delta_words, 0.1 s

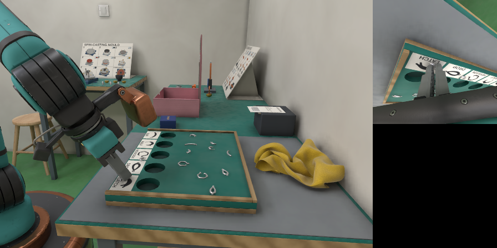R -128 263 465, 38 88 29, -61 0 79, 4. Camera 303, 0 32 95, 100 -1 0

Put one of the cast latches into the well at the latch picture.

R right 0 tipaway 0 close 1
